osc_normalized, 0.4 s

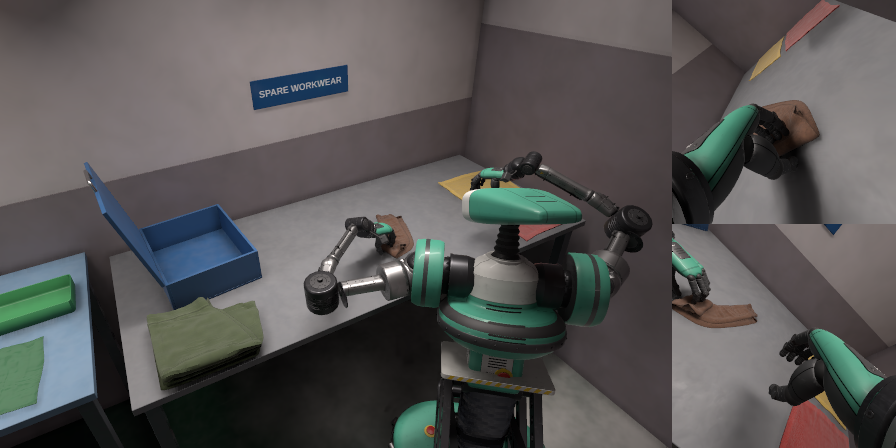R 553 37 203, 12 17 -98, 57 79 21, 48, tips 15 15 125, 21 79 126, 4 78 126, -13 79 121, -27 81 109. L 424 362 23, 19 -8 -98, -82 54 -21, 36, tips 15 -21 125, 21 -72 125, 4 -73 125, -12 -72 122, -28 -74 109. Base. Camera -898 207 1003, 81 21 -55, 22 -97 -4

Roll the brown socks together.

[0.000, 0.000, 0.000, 0.000, 0.000, 0.000, 0.00, 0.000, 0.000, 0.000, 0.000, 0.000, 0.000, 0.000, 0.000, 0.000, 0.000, 0.000, 0.000, 0.000, 0.000, 0.000, -0.001, -0.006, -0.014, 0.000, 0.000, 0.000, 0.26, 0.000, 0.000, 0.000, 0.000, 0.000, 0.000, 0.000, 0.006, 0.006, 0.000, 0.000, 0.000, 0.000, 0.000, 0.000, 0.000, 0.000, 0.000]
